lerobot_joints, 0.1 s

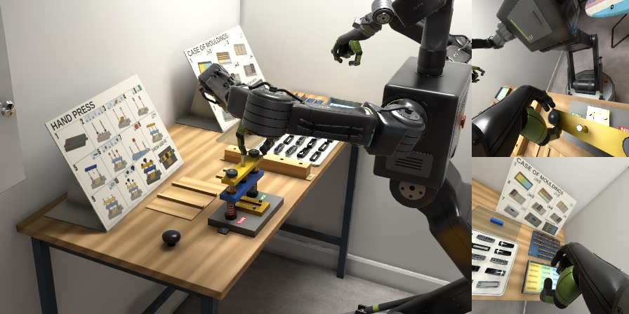R joints 109 98 -77 129 79 -92 48, 345 -423 233, 0 1 -100, 94 -34 0, 15, tips 17 26 106, 17 68 108, 7 44 74, -10 40 66, -21 39 60. L joints 110 46 -109 93 141 -85 -94, 403 175 157, 1 -1 -100, 71 71 0, 38, tips 16 -20 124, 24 -73 126, 6 -73 125, -10 -41 62, -21 -40 57. Torso joints 342. Base. Camera -175 1501 828, 39 -81 -43, -90 -44 2
{"right_j1.pos": 108.5, "right_j2.pos": 98.0, "right_j3.pos": -77.1, "right_j4.pos": 129.0, "right_j5.pos": 79.4, "right_j6.pos": -91.6, "right_j7.pos": 47.9, "right_grip.pos": 16, "right_thumb_x.pos": 17.3, "right_thumb_y.pos": 25.7, "right_thumb_z.pos": 106.2, "right_index_x.pos": 17.2, "right_index_y.pos": 67.9, "right_index_z.pos": 108.0, "right_middle_x.pos": 6.6, "right_middle_y.pos": 43.6, "right_middle_z.pos": 74.3, "right_ring_x.pos": -9.7, "right_ring_y.pos": 40.2, "right_ring_z.pos": 65.9, "right_little_x.pos": -21.5, "right_little_y.pos": 39.4, "right_little_z.pos": 59.6, "left_j1.pos": 110.0, "left_j2.pos": 45.7, "left_j3.pos": -109.2, "left_j4.pos": 93.3, "left_j5.pos": 140.8, "left_j6.pos": -85.3, "left_j7.pos": -93.8, "left_grip.pos": 40, "left_thumb_x.pos": 15.7, "left_thumb_y.pos": -20.1, "left_thumb_z.pos": 124.3, "left_index_x.pos": 23.9, "left_index_y.pos": -73.0, "left_index_z.pos": 125.7, "left_middle_x.pos": 6.2, "left_middle_y.pos": -73.1, "left_middle_z.pos": 125.1, "left_ring_x.pos": -9.6, "left_ring_y.pos": -40.8, "left_ring_z.pos": 61.8, "left_little_x.pos": -21.4, "left_little_y.pos": -39.6, "left_little_z.pos": 56.8, "t1.pos": 342.3, "forward.pos": 0.0, "left.pos": 0.0, "turn_left.pos": 0.0}

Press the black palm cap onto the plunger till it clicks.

{"right_j1.pos": 108.5, "right_j2.pos": 98.0, "right_j3.pos": -77.1, "right_j4.pos": 129.0, "right_j5.pos": 79.4, "right_j6.pos": -91.6, "right_j7.pos": 47.9, "right_grip.pos": 15, "right_thumb_x.pos": 16.9, "right_thumb_y.pos": 25.8, "right_thumb_z.pos": 106.6, "right_index_x.pos": 17.3, "right_index_y.pos": 67.7, "right_index_z.pos": 108.0, "right_middle_x.pos": 6.7, "right_middle_y.pos": 43.6, "right_middle_z.pos": 74.0, "right_ring_x.pos": -9.7, "right_ring_y.pos": 40.2, "right_ring_z.pos": 66.0, "right_little_x.pos": -21.3, "right_little_y.pos": 39.2, "right_little_z.pos": 59.7, "left_j1.pos": 111.0, "left_j2.pos": 45.6, "left_j3.pos": -108.1, "left_j4.pos": 93.0, "left_j5.pos": 141.5, "left_j6.pos": -87.1, "left_j7.pos": -93.1, "left_grip.pos": 39, "left_thumb_x.pos": 15.5, "left_thumb_y.pos": -20.2, "left_thumb_z.pos": 124.3, "left_index_x.pos": 23.9, "left_index_y.pos": -72.9, "left_index_z.pos": 125.7, "left_middle_x.pos": 6.1, "left_middle_y.pos": -73.4, "left_middle_z.pos": 125.7, "left_ring_x.pos": -9.7, "left_ring_y.pos": -41.1, "left_ring_z.pos": 63.4, "left_little_x.pos": -21.3, "left_little_y.pos": -39.5, "left_little_z.pos": 58.2, "t1.pos": 342.3, "forward.pos": -0.1, "left.pos": 0.0, "turn_left.pos": 0.0}
